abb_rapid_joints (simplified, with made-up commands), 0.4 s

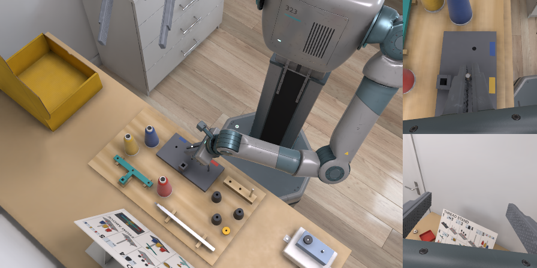R joints 66 65 -8 140 -103 84 49, 518 -310 721, 89 36 -29, 33 -93 -13, 128. L joints 33 4 -68 97 -137 71 -17, 431 -217 82, 0 -56 -83, -100 0 1, 7. Torso joints 882. Camera 969 93 1403, -42 -20 -89, -48 88 2
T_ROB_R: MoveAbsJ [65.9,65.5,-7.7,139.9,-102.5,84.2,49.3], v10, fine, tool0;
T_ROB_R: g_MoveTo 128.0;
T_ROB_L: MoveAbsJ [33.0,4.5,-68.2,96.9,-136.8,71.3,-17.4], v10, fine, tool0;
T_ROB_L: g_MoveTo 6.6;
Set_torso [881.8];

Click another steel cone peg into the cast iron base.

T_ROB_L: MoveAbsJ [32.9,4.5,-68.3,96.5,-136.8,71.1,-17.6], v10, fine, tool0;
T_ROB_L: g_MoveTo 0.0;
